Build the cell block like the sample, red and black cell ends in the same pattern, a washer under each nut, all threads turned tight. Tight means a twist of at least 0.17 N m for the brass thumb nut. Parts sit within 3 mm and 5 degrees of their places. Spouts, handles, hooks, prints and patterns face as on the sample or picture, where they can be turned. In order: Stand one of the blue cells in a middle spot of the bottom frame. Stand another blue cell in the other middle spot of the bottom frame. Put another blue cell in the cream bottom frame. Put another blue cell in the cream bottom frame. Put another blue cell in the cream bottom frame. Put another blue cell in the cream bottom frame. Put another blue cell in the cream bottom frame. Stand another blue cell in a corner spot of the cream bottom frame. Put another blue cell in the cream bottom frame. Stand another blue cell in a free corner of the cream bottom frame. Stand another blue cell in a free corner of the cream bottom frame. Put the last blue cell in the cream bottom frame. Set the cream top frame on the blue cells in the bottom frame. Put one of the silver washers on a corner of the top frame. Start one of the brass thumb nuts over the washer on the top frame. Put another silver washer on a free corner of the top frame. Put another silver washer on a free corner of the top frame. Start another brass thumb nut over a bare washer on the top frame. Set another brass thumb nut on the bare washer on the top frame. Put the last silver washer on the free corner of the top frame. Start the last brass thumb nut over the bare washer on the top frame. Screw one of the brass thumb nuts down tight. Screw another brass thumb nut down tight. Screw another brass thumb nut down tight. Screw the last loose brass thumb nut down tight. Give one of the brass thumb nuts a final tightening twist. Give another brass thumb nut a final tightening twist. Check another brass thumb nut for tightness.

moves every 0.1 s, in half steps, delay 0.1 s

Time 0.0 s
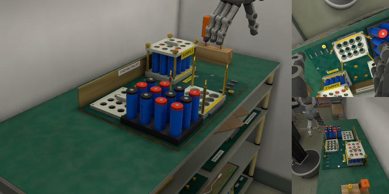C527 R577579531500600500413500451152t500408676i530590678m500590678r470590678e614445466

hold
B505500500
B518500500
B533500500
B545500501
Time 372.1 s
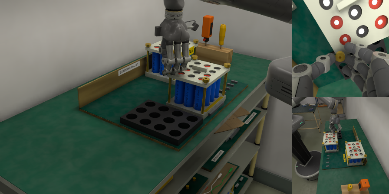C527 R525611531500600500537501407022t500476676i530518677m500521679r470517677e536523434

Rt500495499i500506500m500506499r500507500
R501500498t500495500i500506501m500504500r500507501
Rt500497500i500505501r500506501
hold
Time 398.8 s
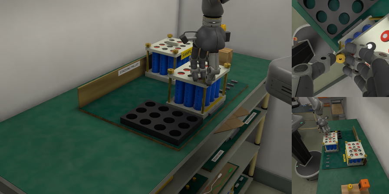C527 R553612511500600500501500600019t500478676i530518677m500520678r470517677e572469448

R501498503500616500500t500509497i500498500r500498500
R502500501500616500500m500492498e454546445
R502500501501616498500
R502500501501616498500t500508497m500493498
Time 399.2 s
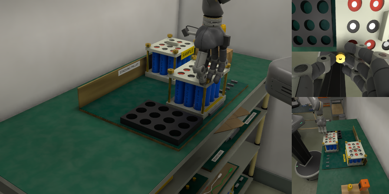C527 R553612511500600499571501571019t500478676i530517677m500520678r470516677e565476439

R503500499500616500500t500507498
R504500500500616500500t500506498i500501500m500494498r500501500
R503500499500616500500t500505498
R503500499500616500500t500505498
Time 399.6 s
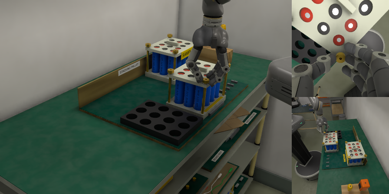C527 R553612511500600500598500479019t500478676i530517677m500521679r470516677e553493426

R503500499500616500500m500495498r500501500
R503500499500604500500t500503499m500497499
R503500499498582499500t500501500m500501500r500499500
R503500499498554499500t500499500i500501500m500502500r500501500
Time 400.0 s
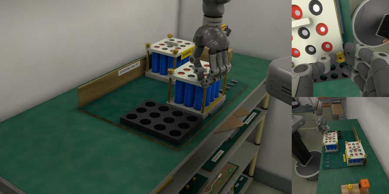C527 R553611511499600500558501419019t500478676i530517677m500520678r470517677e548504419

R503502499500524500500t500497500i500503500m500504500r500503500
Rt500496500i500505500m500504500r500505500
Rt500494500i500506500m500505500r500507500
R502500501t500495500i500505501m500503500r500506501
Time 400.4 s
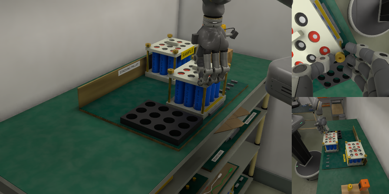C527 R553612511500600500536501407026t500475676i530521677m500524679r470520677e547509418

Rt500497500i500504501r500505501
Rt500499500
R500494500
R500490500
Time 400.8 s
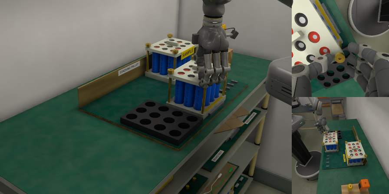C527 R553611511500600500536500407032t500471676i530525678m500527679r470525678e547509418

Rr500501500
hold
Ri500501500
hold
Ri500502501r500501500
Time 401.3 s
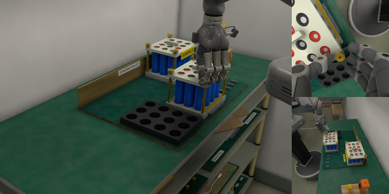C527 R553610511500600500536500407032t500471676i530526678m500527679r470526678e547508418

Rt500491503i500515504m500509502r500513503
Rt500470506i500542505m500529505r500545504
Rt500450504i500574493m500548503r500578492
Rt500444497i500581478m500550498r500583478
Rt500461495i500560474m500539494
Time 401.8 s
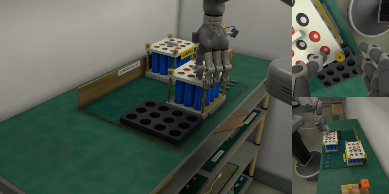C527 R553610511500600500537500407098t500440683i530579681m500561684r470582681e547508418

hold
Rt500488496i500512490r500510492
Rr500505496
R500498500t500501498m500496500r500504496
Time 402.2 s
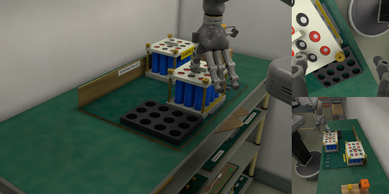C527 R553610511500600500536500407152t500409677i530623658m500590678r470622660e547508418

R500486500t500512499m500488500
R500472500500498500500m500488500
R500464500500494500500t500510499m500489499
R502460501500488500500t500508500m500489500
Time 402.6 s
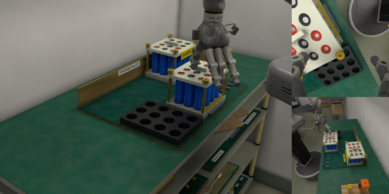C527 R553606511500600500538500407136t500419676i530625657m500578678r470621661e549505417

R502458501498480499500t500508500m500488500
R500458500498468499500t500507500m500487500
R500466500500448500500t500507500m500488500
R500476500500432500500t500507500m500488500
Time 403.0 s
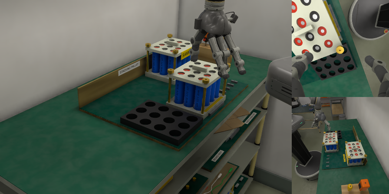C527 R553597511500600500556500417114t500427676i530625657m500564678r470620661e556495418

R502490501500422500500t500508500m500488500
R501504503500420500500t500508499m500488500
R499514502500424500500t500509499m500488500
R500520500500426500500t500510500m500488500
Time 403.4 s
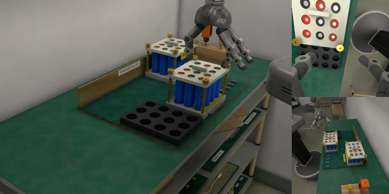C527 R553596511500600499593500462092t500435676i530625657m500550678r470620661e563483424

R500522500502426501500t500510500m500488500
R502524501502428501500t500510500m500488500
R502524501500430500500t500510500m500488500
R500524500500432500500t500511500m500488500
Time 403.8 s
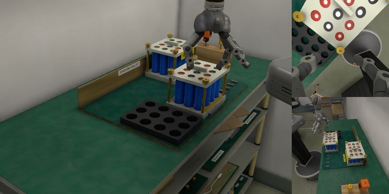C527 R553601511500600499598500518068t500445676i530625657m500536678r470620661e568475433

R500524500502436501500t500512500m500495500
R502524501502440501500t500512500m500495500
R500524500500446500500t500512500
R499524502500454500500t500512500
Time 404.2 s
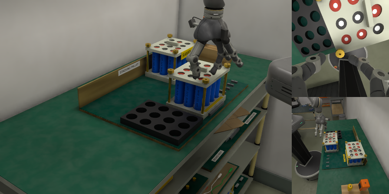C527 R553607511500600500578500562047t500458676i530625657m500528678r470620661e571471441

R499522502500466500500t500512500
R500520500500476500500t500503499i500499501m500494498r500504497
R501512498t500509497i500496504m500482494r500501499
Rt500502500i500500501m500498500r500504496
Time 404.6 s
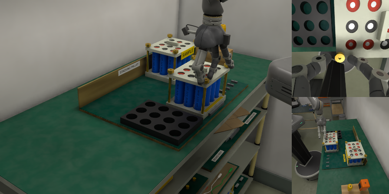C527 R553612511500600499561500579032t500468676i530624657m500524677r470622660e570471446

Rt500509498i500497503m500492498r500500499
R500498500500500500500t500512497i500493505m500486494r500494505
R500500500t500500501i500501499m500507502r500502498
Rt500496502m500504502
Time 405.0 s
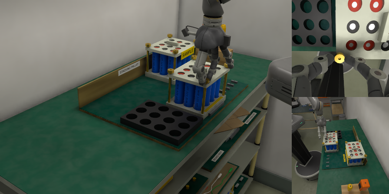C527 R553612512500600500561500579019t500475674i530617663m500518676r470620661e570471446

Rt500506499i500506494m500488497r500501499
R500502500t500518494i500500499m500470487r500494505
Rt500527489i500494504m500460479
R500502500t500524490i500494505r500492506
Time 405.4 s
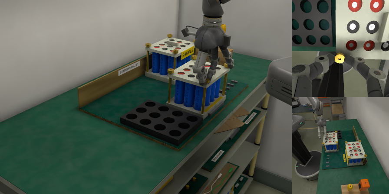C527 R553612511500600500561500579018t500476675i530617664m500518677r470620661e570471446

R500502500500502500500t500525489i500495503m500462479r500492506
R500502500500506500500i500498502r500492505
R500502500500518500500i500498501r500492505
R501502498500534500500r500492505
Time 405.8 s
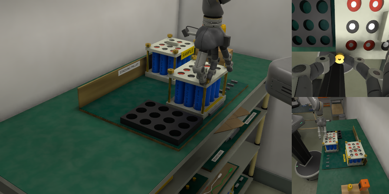C527 R553612511500600499564500577017t500477674i530608670m500517676r470611668e569472445

R501502498500550500500i500499500r500492505
R500502500501560498500i500496502r500492505
R500502500501556498500i500494503m500463480r500491504e473528468
R500502500500544500500i500493504r500493503
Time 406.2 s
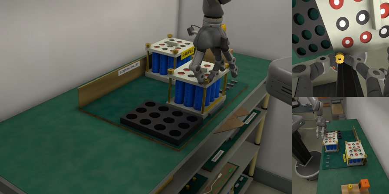C527 R554612511501600500588500547016t500478674i530606671m500517676r470602673e565476439

R500502500500524500500i500494503r500494503
R500502500500508500500i500494503
hold
Ri500496502r500499500
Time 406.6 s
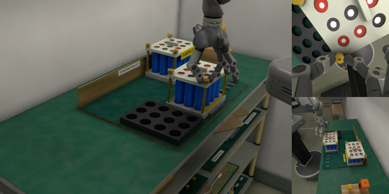C527 R554612511500600500594500534016t500478674i530598675m500517676r470595676e564477438

R500500500500504500500
R500500500500510500500
R500502500500518500500
R500502500500522500500
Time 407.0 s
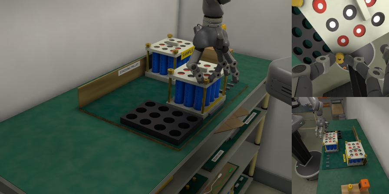C527 R554612511500600500596500528016t500478674i530596676m500517676r470594676e563478437

R500502500500522500500
hold
hold
Rt500518493i500499500m500471486
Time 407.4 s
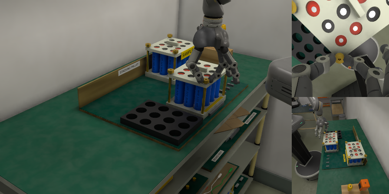C527 R554612511500600500598500519016t500478674i530596676m500517676r470594676e562479436

Rt500506498m500489496
Rt500499500i500501500m500501500
Rt500498500i500501500m500502500
R500502500500502500500t500497500m500502500
hold
R500500500
hold
Rt500502500
hold
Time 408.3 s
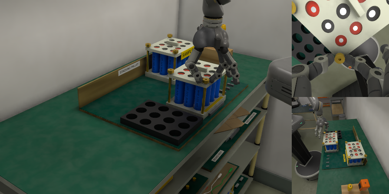C527 R553612511500600500598500518022t500475674i530596676m500520677r470594676e562480436

hold
R496486502500490500500
R491472507500476500500
R484470511500452500500
R476476516500430500500t500499500i500508496m500503500r500509496
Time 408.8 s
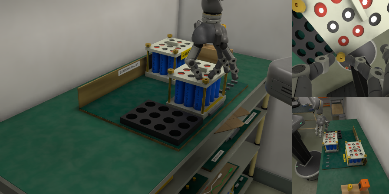C527 R552608512500600500593500537021t500476674i530596676m500520677r470594676e566476438

R469482521500420500500t500498501i500516491m500504501r500516491
R468488523500416500500t500497501i500517490m500505501r500517491e513482540
R468492523500416500500t500497501i500515490r500516490
R469494521500416500500t500497501i500512491r500513491
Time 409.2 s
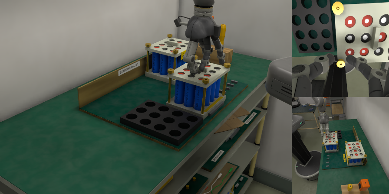C527 R545605517500600500559500581026t500474675i530611668m500524678r470610668e569472445

R470496524500414500500i500511491r500512491
R470498524500416500500i500508493m500501500r500509493
R469500521499416502500
R469500521499416502500r500502498e502500536
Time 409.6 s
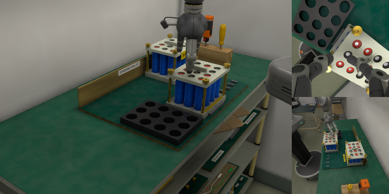C527 R538604522501600500490500599030t500472676i530623658m500526678r470624658e571470457

R469502521502416501500
R469504521502414501500
R468506523500414500500
R470508524499416502500
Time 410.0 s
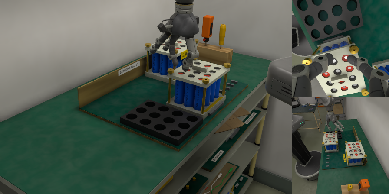C527 R530605527501600500431500572030t500472676i530624657m500526678r470624657e571471465

R472516520499422502500
R475522518500428500500
R481526512500448500500e484516523
R489524507501472503500
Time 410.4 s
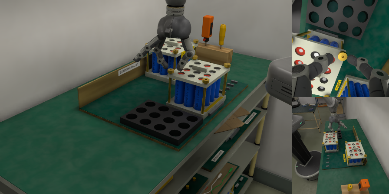C527 R525610531501600500404501528030t500472676i530624657m500526678r470625657e569474473

R496516502502488501500
hold
hold
hold
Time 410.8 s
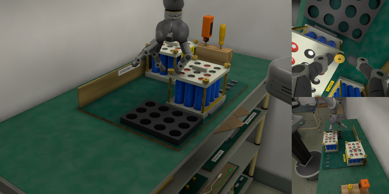C527 R524612531500600500403500522030t500472676i530624657m500526678r470625657e568475474

R502500501t500505500m500496500
hold
R500502500m500496500
Rt500501500m500496500
R500502500500502500500t500499500m500496500
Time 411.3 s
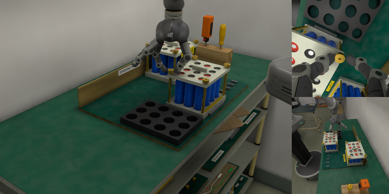C527 R525612531500600500403500523024t500476676i530624657m500522678r470625657e568475474

R499502502500506500500m500496500
R500502500500518500500t500501500m500499500
R500500500500534500500t500512496i500497503m500486494r500497503
R502500501500550500500t500522491i500493506m500471486r500493506
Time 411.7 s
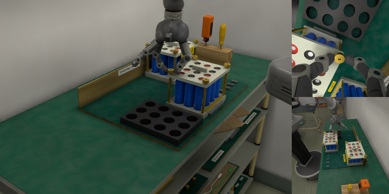C527 R524612531500600500405500532022t500475676i530624657m500520678r470625657e567475473

R502500501499562502500t500529487m500461478
R500500500499556502500i500492506r500492506
R500498500500542500500i500492506r500492506
R499498502500522500500i500492506r500492506
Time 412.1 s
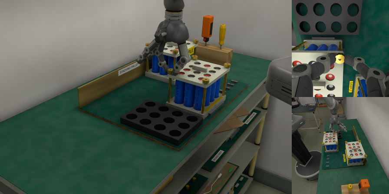C527 R525612531500600500426500568016t500478675i530616664m500517677r470617664e564477470

Ri500492505r500492505
Ri500492505r500492505
Ri500492505r500492505
R500498500501502498500i500492505m500463480r500492505
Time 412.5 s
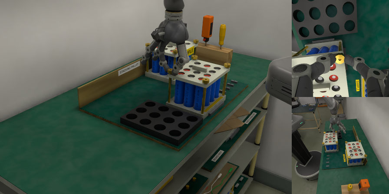C527 R525612531500600500431500572016t500478675i530607670m500517677r470607670e564477470

R500498500500510500500i500493504r500492504
R500498500500520500500e491506488
R500498500500530500500
R500498500500536500500i500498501r500496502
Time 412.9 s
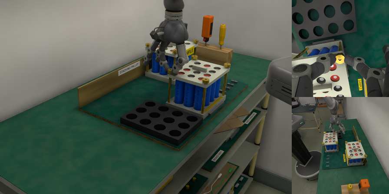C527 R525612531500600500439500579016t500478675i530599675m500518677r470598675e562478467

R502498501500532500500
R502498501500526500500
hold
R500498500500504500500
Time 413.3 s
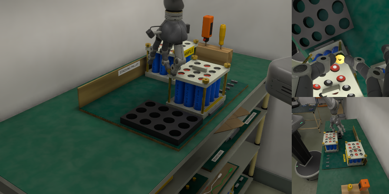C527 R525612531500600500457500590016t500478675i530598675m500517677r470595676e561479466

hold
hold
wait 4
R500496500500510500500
R499496502500520500500
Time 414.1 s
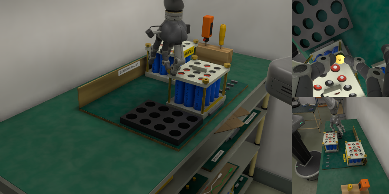C527 R525612531500600500458500591016t500478675i530598675m500517677r470595677e561479465

R499498502500522500500
R500496500500520500500
R500496500500514500500
hold
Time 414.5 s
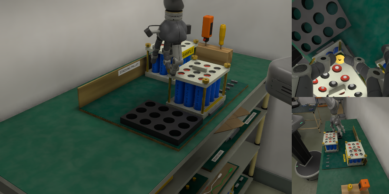C527 R525612531500600500471500596016t500478675i530598675m500517677r470595677e560480464

hold
R502498501500514500500
R502498501500526500500
R502496501500530500500
